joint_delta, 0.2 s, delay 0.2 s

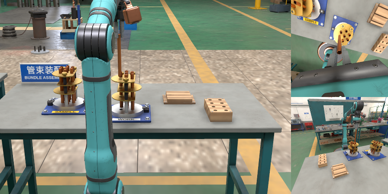R joints 24 -9 87 0 102 145, 502 -198 389, 0 0 -100, 18 -98 0, 15. Base. Camera -1176 277 680, 89 -32 -32, -34 -94 0

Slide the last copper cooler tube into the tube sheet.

R503493511500495497485 B500500500
